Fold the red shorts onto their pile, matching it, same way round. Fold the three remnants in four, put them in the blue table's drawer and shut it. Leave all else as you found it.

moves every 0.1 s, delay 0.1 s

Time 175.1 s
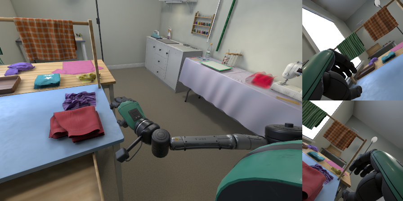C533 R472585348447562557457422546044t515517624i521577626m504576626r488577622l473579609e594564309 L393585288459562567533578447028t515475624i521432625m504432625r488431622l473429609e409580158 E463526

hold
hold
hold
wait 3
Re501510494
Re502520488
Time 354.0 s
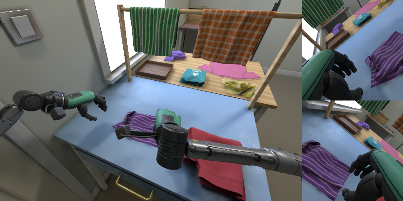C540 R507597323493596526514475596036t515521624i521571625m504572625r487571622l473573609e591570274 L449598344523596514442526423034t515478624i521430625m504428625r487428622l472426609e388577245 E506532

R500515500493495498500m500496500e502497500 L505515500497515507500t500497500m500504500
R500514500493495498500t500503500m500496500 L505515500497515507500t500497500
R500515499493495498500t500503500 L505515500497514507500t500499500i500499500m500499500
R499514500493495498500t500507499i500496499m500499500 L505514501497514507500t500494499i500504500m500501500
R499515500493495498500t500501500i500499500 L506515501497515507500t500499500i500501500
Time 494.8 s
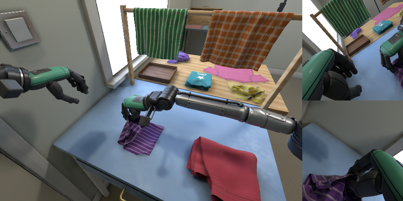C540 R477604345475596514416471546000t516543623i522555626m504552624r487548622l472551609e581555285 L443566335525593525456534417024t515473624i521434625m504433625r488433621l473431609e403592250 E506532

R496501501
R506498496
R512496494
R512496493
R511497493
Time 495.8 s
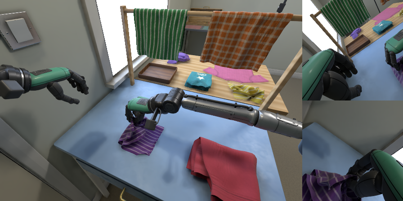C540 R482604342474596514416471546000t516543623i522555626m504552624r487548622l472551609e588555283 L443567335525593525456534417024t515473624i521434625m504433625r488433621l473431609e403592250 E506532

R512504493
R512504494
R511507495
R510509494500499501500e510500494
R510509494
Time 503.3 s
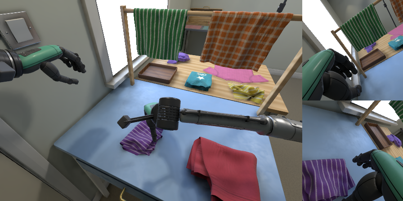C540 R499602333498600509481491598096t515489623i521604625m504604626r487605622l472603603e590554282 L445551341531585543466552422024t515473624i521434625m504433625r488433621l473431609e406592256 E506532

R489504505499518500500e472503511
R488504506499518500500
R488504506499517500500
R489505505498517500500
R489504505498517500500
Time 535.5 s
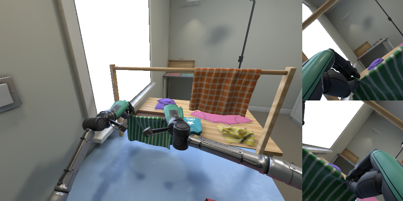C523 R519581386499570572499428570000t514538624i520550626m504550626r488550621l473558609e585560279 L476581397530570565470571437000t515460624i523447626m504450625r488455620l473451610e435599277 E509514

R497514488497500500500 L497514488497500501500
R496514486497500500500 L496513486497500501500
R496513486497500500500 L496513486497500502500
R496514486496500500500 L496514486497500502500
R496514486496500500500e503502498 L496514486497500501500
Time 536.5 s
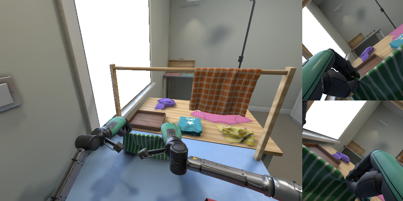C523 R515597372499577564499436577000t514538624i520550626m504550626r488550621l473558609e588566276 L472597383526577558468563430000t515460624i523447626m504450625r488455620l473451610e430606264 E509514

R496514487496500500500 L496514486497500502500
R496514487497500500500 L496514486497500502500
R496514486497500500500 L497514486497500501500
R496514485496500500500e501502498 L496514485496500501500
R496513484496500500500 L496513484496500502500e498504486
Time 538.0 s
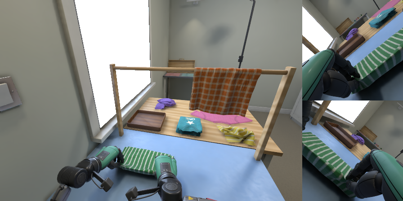C523 R508620346499588547499453588000t514539624i520551626m504550626r488550621l473558609e588575272 L465620357520589542463546420000t515460624i523447626m504450625r488455620l473451610e423612241 E509514

R496509486496500499500 L496509486497500502500
R497505488497500499500 L497504488497500501500
R497502489498500500500 L498502489
R497502489498500500500 L498502489498500501500
R498502490498500500500 L497502490498500501500
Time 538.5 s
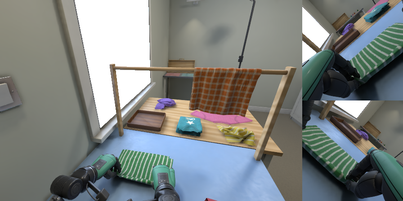C523 R506625338500591541499459591000t514539624i520551626m504550626r488550621l473558609e587578271 L463624350517591538462542417000t515460624i523447626m504450625r488455620l473451610e422612235 E509514

R497502490498500500500e500499500 L497502490498500501500
hold
R499500498 L499500498
L500500500
hold
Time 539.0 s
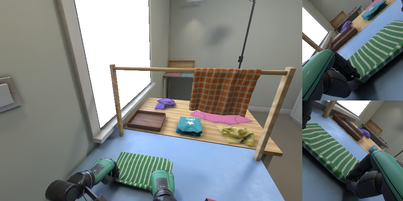C523 R505626335500592539499461592000t514539624i520551626m504550626r488550621l473558609e587578271 L462626346516592535462539416000t515460624i523447626m504450625r488455620l473451610e420612232 E509514

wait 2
E498508
E494527
E490549
E488558
E491545
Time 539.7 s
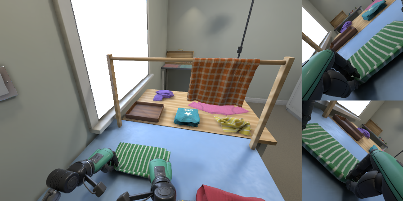C528 R502624335499592539497461592000t514539624i520551626m504550626r488550621l473558609e586576273 L460623346515592536463539415000t515460624i523447626m504450625r488455620l473451610e420609231 E508520

hold
hold
hold
hold
hold
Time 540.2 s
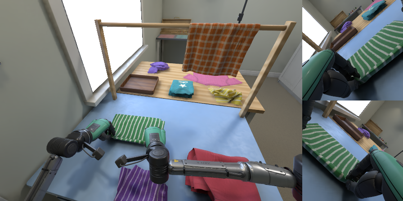C537 R499620336498592539494461592000t514539624i520551626m504550626r488550621l473558609e585572276 L456620345514592536466539414000t515460624i523447626m504450625r488455620l473451610e420606229 E506529

hold
R500501498497500500500 L500500498498500501500
R499501497495500500500t502512495i500493497m500499498r500503500l500502500 L499501496496500502500t501491496i498507497m500500499r500496501l499497500
R499500496495500500500t502499499i501506500m500509500r500509501l499508501 L499501496495500502500t500503499i498495499m500490500r499488501l498490501
R499500496495500500500t501488501i501516501m500519501r500513500l500509500 L499500496495500502500t500514501i499486500m500487500r499479501l499483500
R499500496495500500500t501484501i500518500m500516500r500516501l500509500 L499500496495500502500t500517501i499483500m501486500r500484501l500481500
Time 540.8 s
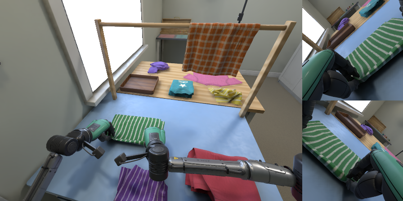C537 R499621334498594533494467594000t514539623i521553626m504554625r488555621l472563609e585572277 L456621344512594531465533412000t515460623i521445625m504445624r487448621l471445610e420606230 E506529

R499500495495500499500i500515499m500512499r500512500l500507500 L499500495495500502500t500514502i500487500m500488501r501491500l501487499
R498500495495500499500i500506499 L499500495495500502500r501493500l501493499
R498501495494500500500t500498500m500502500 L499500495495500502500t500501500i500499500m500496501
R499500495494500500500 L499500495495500502500
R499499494495500499500 L499500494495500502500l500499500
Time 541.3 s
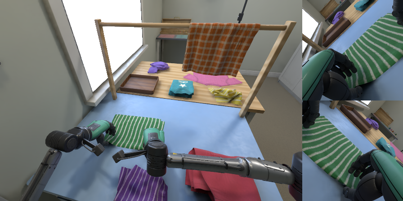C537 R498621332498597524494476597030t515524624i521569625m504569625r488569621l472571610e584572277 L455621341509597523464524410031t515476625i521430625m504431625r488432622l472429609e419605232 E506529

R498498494495500499500 L500499494495500501500
R498497494495500500500 L499496494495500501500
R499493495496500500500e500494503 L499492495496500502500e501500506
R500487496497500500500 L499487496
R500480498 L500480498499500501500
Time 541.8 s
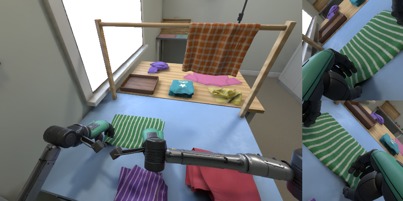C537 R497619328499599515494485599030t515524624i521569625m504569625r488569621l472572610e583571278 L454619337505599514464515408030t515475624i521431626m504431625r488430622l472428609e418605234 E506529

R501473501 L501473501499500500500
R501466505 L501467506
R502465508e501483508 L502464508
R501477506 L501477505
L501492502
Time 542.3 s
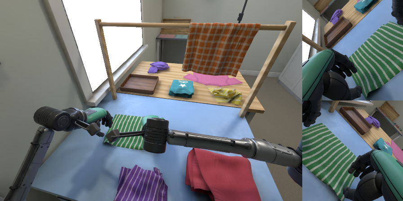C537 R498603330499599514494486599030t515524624i521569625m504569625r488569621l472572610e584565281 L455603340505599513463514408030t515475624i521431626m504431625r488430622l472428609e417603244 E506529

hold
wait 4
L500500500
R501500500
hold
hold
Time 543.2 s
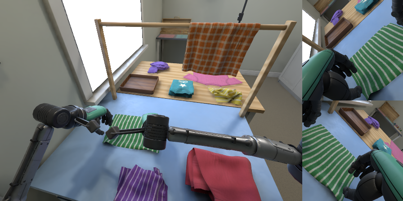C537 R498603331499599514494486599030t515524624i521569625m504569625r488569621l472572610e584563281 L455602340505599513463514408030t515475624i521431626m504431625r488430622l472428609e417603246 E506529

hold
R516488502506500500500t500496500i500504500m500504500r500504500l500504500 L503499503499495500500t500506500i500495500m500494500r500494500l500494500
R533476506513501500500 L507498506499489500500t500512500i500489500m500489500r500489500l500489500
R541471507516502501500 L509497507499487501500t500517500i500484500m500484500r500487500l500484500
R541472507516501501500 L509497507498488501500t500518500i500482500m500483500r500484500l500484498
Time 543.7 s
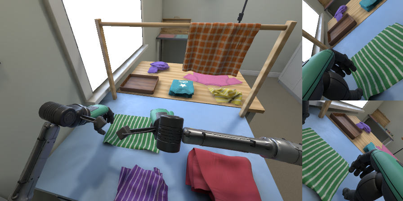C537 R507596333499596526495474596037t515521624i521573625m504573625r488573621l472575610e591562279 L457602341504599512473513405044t515482624i521424626m504423625r488423622l472420609e420603248 E506529

R539473508516501501500e536487477 L507498508498488500500t500518500i500482500m500482500r500482500l500485496
R537472508516501501500e533486476 L507498508499487500500t500517500i500485500m500482500r500480500l500486494
R532469509516502500500e526488478 L509502508498486500500t500514499i500487499m500486500r500488499l500489495
R527465511516502500500 L512505507498485500500r500492499
R524463512516501500500 L514506507499484500500
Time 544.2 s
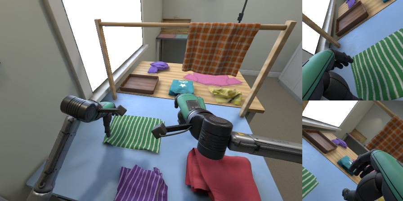C537 R527579339499584554498446584038t515520624i521573625m504573625r488573621l472575610e609556266 L461602346501600509498509400096t515508624i521398625m504397626r488398622l472398603e427604254 E506529

R523464512516501500500 L514507507498483500500
R523464513517501500500 L514506508498484500500e515498514
R523464513517501500500 L514506508499484500500e508495516
R523464512516501500500 L513506507499484500500e506493517
R523464512516501501500 L513506507498484499500e507492518
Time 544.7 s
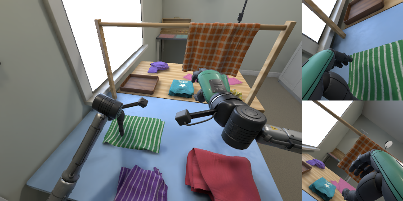C537 R540559346500564577499423564038t515520624i521573625m504573625r488573621l472575610e617551257 L469606350499600506529506404096t515510623i521396625m504396626r488396621l472397603e435602261 E506529

R523464512517501501500 L513506507498484499500e508491518
R523465513517501500500 L513506508498483499500e510490518
R524464513517501500500 L513506508499483500500e516491516
R522465514516500501500 L513508507499485500500
R516470516514497501500 L510513505499489499500
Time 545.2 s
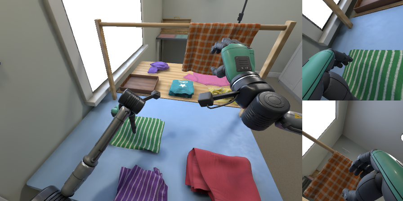C537 R553538354501537593500407537038t515520624i521573625m504573625r488573621l472575610e621548251 L476610354498600502557503418096t515510623i521396625m504396626r488396621l472397603e441598271 E506529

R510475518512494500500e500497501 L507518502499492499500
R506477519510492500500e499497503 L505521501499493500500
R505479518509492501500e498499504 L505520501500494500500
R504487511506495501500 L503515501
L501510500500499500500
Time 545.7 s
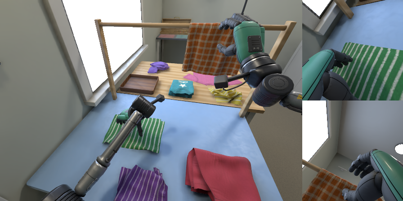C537 R557525364490518598498402518038t515520624i521573625m504573625r488573621l472575610e621548251 L480619355499600501568501427096t515510623i521396625m504396626r488396621l472397603e448598271 E506529

L500507500
L500506500
L500506500
L500506500
hold
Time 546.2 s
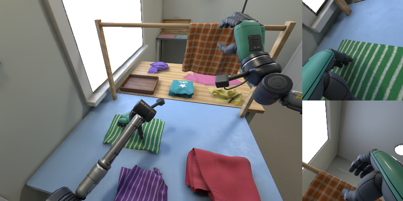C537 R557524364489517598498401517038t515520624i521573625m504573625r488573621l472575610e621548251 L480624355499600501568501427096t515510623i521396625m504396626r488396621l472397603e449598270 E506529

hold
hold
hold
R499499500
R499498500 Lt501500500
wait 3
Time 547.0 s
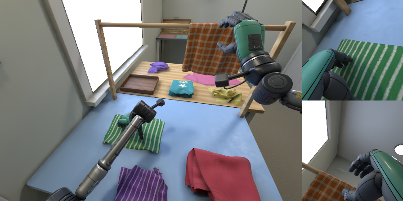C537 R557524364489517598498401517038t515520624i521573625m504573625r488573621l472575610e621548252 L480624355499600501568501427096t515510623i521396625m504396625r488396621l472397603e448598270 E506529

L499501500m500500499
L497502500500502500500t500500499
L495502501500506500500
L493501503500511500500e480501500
L491501503500513500500t500497501e473499502
L491501503500513500500t500495502m500499501e476499499
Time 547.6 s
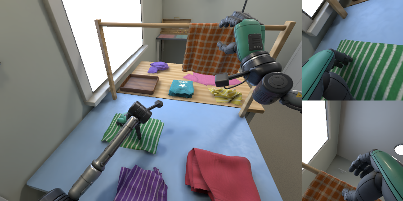C537 R557524364489517598498401517038t515520624i521573625m504573625r488573621l472575610e621547252 L477624356499600501560502420096t516511622i521396625m504396624r488396621l472397603e444599269 E506529

L492501502500513500500e485501494
L492501502500513500500t499496501e488503493
L492501503500513500500
L491501503500514500500
L491501503500514500500t498498500
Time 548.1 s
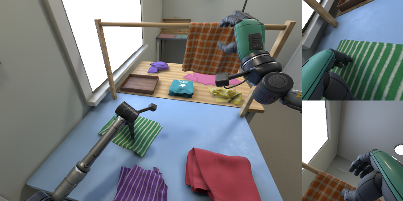C537 R557524364489517598498401517038t515520624i521573625m504573625r488573621l472575610e621548252 L473624358499600501539501408096t516508624i521396625m504395625r488396621l472397603e435599268 E506529

L492501503500513500500m500501500
L492501503500513500500
L492501502500513500500
L491501501500513500500
L491501499500513499500
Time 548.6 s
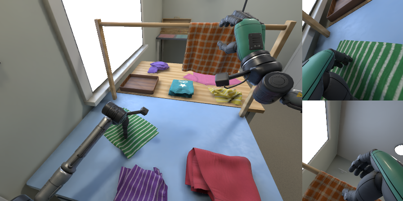C537 R557524364489517598498401517038t515520624i521573625m504573625r488573621l472575610e621547252 L469624359499600501515501401096t515506624i521396625m504396625r488396621l472397603e427598266 E506529

L491501498500513499500
L491501498500513500500
L491501498500513500500
L492501498500513500500
L495501499500508500500
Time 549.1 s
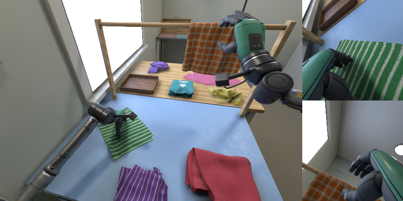C537 R557524364489517598498401517038t515520624i521573625m504573625r488573621l472575610e621547252 L464624358500600501490501400096t515506624i521396625m504396625r488396621l472397603e418596263 E506529

Lt500499500m499500501
Lt500499500
Lt500499500
Lt500501500
L499501500t500501500
Lm500501500e508505497
L500501500e521513493
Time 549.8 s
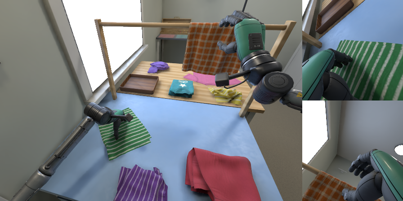C537 R557524364489517598498401517038t515520624i521573625m504573625r488573621l472575610e621547252 L464624358500600501486501401096t515506624i521396625m504395626r488396621l472397603e416595263 E506529

Lm500501499e530517491
Le533516491
L500502499e534514491
Lt501499500e536511492
Lt501500500e536509493
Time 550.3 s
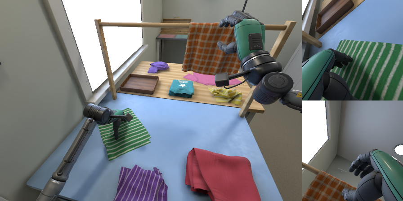C537 R557524364489517598498401517038t515520624i521573625m504573625r488573621l472575610e621548252 L464624358500600501486501401096t515507624i521396625m503396625r488396621l472397603e431603258 E506529

L500502499t501500500m501500500e525505495
Lm501500501e511502498
hold
L500502500500500500500
Lt501500500
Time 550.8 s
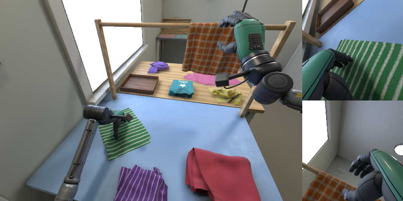C537 R557524364489517598498401517038t515520624i521573625m504573625r488573621l472575610e621548252 L463624358500600501486501401096t515506624i521396625m504395625r488396621l472397603e441605257 E506529

Lm500501500
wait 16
Lm499501501
hold
hold
hold
Lm500501500
hold
hold
hold
hold
hold
L498503499500503500500
L495503499500507500500e484498500
L493503498499510500500m501501500e475496501
L491503497499511500500e477497500
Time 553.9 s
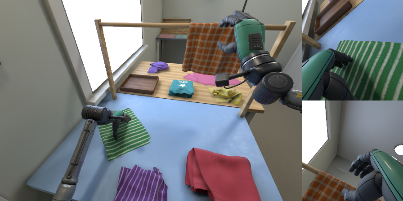C537 R557524364489517598498401517038t515520624i521573625m504573625r488573621l472575610e621548252 L463624358500600502481502402096t517507623i521396625m504396625r488396621l472397603e438605257 E506529

L490503497500512500500
L491503497500512500500t498499500m500503501
L491503497500512500500
L491503497500512500500
L490503497499512500500t498499500
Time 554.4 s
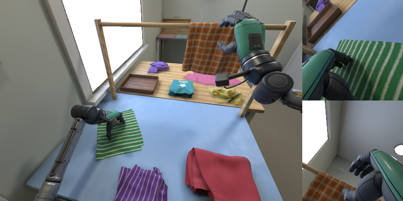C537 R557524364489517598498401517038t515520624i521573625m504573625r488573621l472575610e621547252 L458624356500600502460501408096t517506623i521396625m504395625r488396621l472397603e429603257 E506529

L490502496499512500500t497499501
L491502492500511500500
L492503488499509500500t498500500m500504501
L492503485499509500500
L491503485500509500500t500501499m500502500
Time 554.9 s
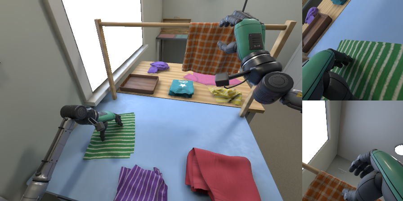C537 R557524364489517598498401517038t515520624i521573625m504573625r488573621l472575610e621547252 L454624353500600501442501418094t514505624i521396625m504396626r488396621l472397603e423602256 E506529

L491503485499509500500
L492503485499509500500t501501500
L494502484
L496502483499502500500t502501500
L496503483
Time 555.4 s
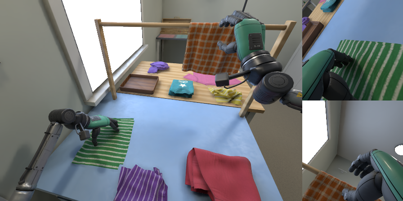C537 R557524364489517598498401517038t515520624i521573625m504573625r488573621l472575610e621547252 L450624345500600502431502428095t514506623i521396625m504396625r488396621l472397603e418602250 E506529

L496503483
L497502482t502500500
L497502482
L497503483t502500500
L497503483
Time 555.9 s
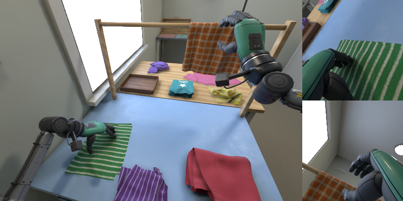C537 R557524364489517598498401517038t515520624i521573625m504573625r488573621l472575610e621547252 L448624336501600502431502428095t515506623i521396625m504396625r488396621l472397603e416603242 E506529

L496503482t502500501
L497503482
L497503483e501501483
L497503484e501501484
L498503489t502501500m501501501
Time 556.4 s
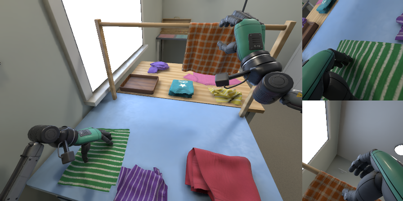C537 R557524364489517598498401517038t515520624i521573625m504573625r488573621l472575610e621548252 L446624327500600502431501428095t515506624i521396625m504396625r488396621l472397603e414603233 E506529

hold
hold
Lm500501500
L500502499t500494502i500503501m500502500r500504500l500501500
L500497499t499490501i500508501m500507500r500509500l500505503
L500491499500499500500t499487500i500511500m500511499r500513500l500507504
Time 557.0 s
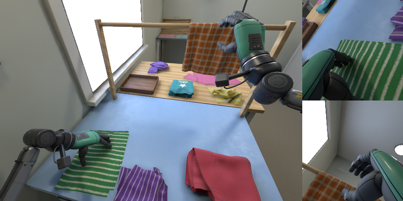C537 R557524364489517598498401517038t515520624i521573625m504573625r488573621l472575610e621548252 L446624324501600501431501428095t516506624i521396625m504396625r488396621l472397603e414603231 E506529

L501487501t499491499i500510499m500511499r500513500
L501485501500499499500t499493499i500509499m500512500r500513500l500507503
L500485500500499499500t500491500i500511500m500513501r500513500l501509503
L501484501501499499500t500487500i500513500m500512500r500512500l500510502
L507479507505497496500t500489500i500513500m500512500r500506500l500510501
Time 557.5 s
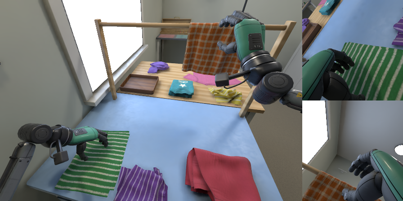C537 R557524364489517598498401517038t515520624i521573625m504573625r488573621l472575610e621547251 L446617324501600501432502427063t515491624i521413625m504413625r488416621l472408608e413603233 E506529

L514473514509494493500t500498500i500501500m500501500l500509500
L518470516510493492500t501492499i500504500m500502500r500503500l500509500
L518469516511494491500t500499500i500503500m500504500r500504500l500503500e517507509
L517469517511494491500t500497500i500504500m500503500l500504500e519507508
L517470517511493491500t500492498i500507499m500505499
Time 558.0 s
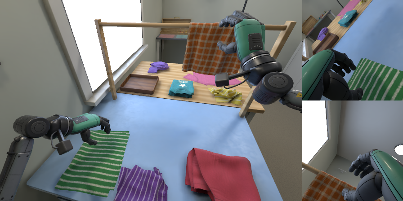C537 R557524364489517598498401517038t515520624i521573625m504573625r488573621l472575610e621547252 L453603331512598517440521423040t515478624i521424625m504422625r488425621l472422609e418605237 E506529

L518470516511493491500t500501500i500500501m499500500
L518471516511493491500t500495499i500503500m500502500
L518470516512494491500t500505501i500498500
L519470517512494492500
L523468515513494493500e509501510
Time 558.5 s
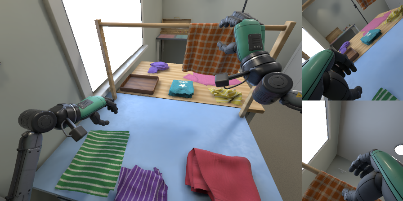C537 R557524364489517598498401517038t515520624i521573625m504573625r488573621l472575610e621548252 L463586342525589539456546423033t515476624i521428625m504426625r488426621l472424609e428607242 E506529

L528465514515494494500e506500511
L530464513515494495500e505498512
L531463513516494495500e505497515
L531464513516494495500e508497516
L531465513515494495500e509496519
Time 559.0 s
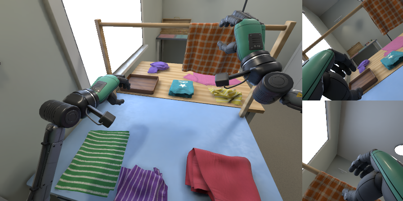C537 R557524364489517598498401517038t515520624i521573625m504573625r488573621l472575610e621547252 L478566351528572564471569434038t515479624i521426625m504427625r488426621l472424609e432606249 E506529

L531464514516495495500e508493522
R500500500 L530465514516495495500e509492523
L530465514516494495500e512491525
L531464514516494495500e515489526
L531465514515494495500e519487525
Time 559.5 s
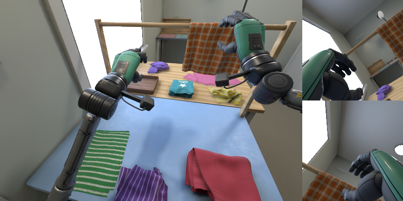C537 R557524364489517598498401517038t515520624i521573625m504573625r488573621l472575610e621547252 L495546359525548584484588455038t515479624i521426625m504427625r488426621l472424609e438603262 E506529

L530464514515494495500e521486525
L530464514516494495500e522484525
L529467514515495495500e521482524
L518479508510497497500e513488514
hold
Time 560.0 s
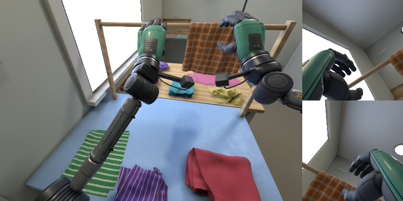C537 R557524364489517598498401517038t515520624i521573625m504573625r488573621l472575610e621547251 L512526367519520596496598480038t515479624i521426625m504427625r488426621l472424609e449594276 E506529

hold
L498499500
B500500499
B500497489
B500492472
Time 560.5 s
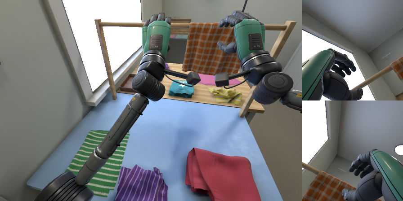C537 R557524364489517598498401517038t515520624i521573625m504573625r488573621l472575610e621548251 L513524368518517597497599483038t515479624i521426625m504427625r488426621l472424609e450593277 E506529

B500488459
B499487457
B499490468
B500496486
hold
